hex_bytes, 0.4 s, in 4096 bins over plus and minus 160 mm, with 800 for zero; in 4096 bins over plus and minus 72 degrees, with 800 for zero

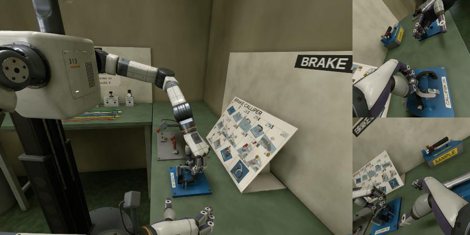R 41 390 308, 25 36 90, 96 0 -27, 96, tips 15 -12 123, 21 106 124, 4 106 125, -13 107 122, -28 104 102. L 78 407 490, 0 100 1, -58 -1 81, 12, tips 16 -34 124, 25 -61 126, 6 -61 125, -10 -41 58, -22 -41 53. Base. Camera 474, 1 37 93, 100 -2 0

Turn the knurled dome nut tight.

8008008008008008000008008008008008008008008008008008008008008008007F17F68007FC7F7AEBFFF7F48037FB8008008008008008007F57EB7E97FC7F27F2800800800
